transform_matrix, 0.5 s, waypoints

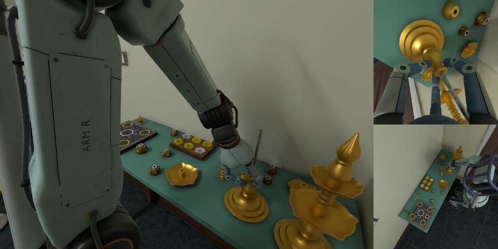R 347 -140 110, 27 -38 -88, 52 -72 47, 29, tips 0 -18 146, 21 15 148, -19 12 148. Base. Camera -81 -229 489, 72 55 -44, 61 -80 0
matrix: 0.812 0.515 0.274 0.347 0.583 -0.719 -0.378 -0.140 0.002 0.467 -0.884 0.110; gripper: 0.029; thumb: 0.000 -0.018 0.146; index: 0.021 0.015 0.148; middle: -0.019 0.012 0.148
base: 0.000 0.000 0.000

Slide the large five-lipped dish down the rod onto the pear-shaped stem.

matrix: 0.812 0.515 0.275 0.345 0.583 -0.718 -0.379 -0.138 0.002 0.468 -0.884 0.117; gripper: 0.044; thumb: 0.000 -0.030 0.147; index: 0.026 0.015 0.147; middle: -0.026 0.015 0.147
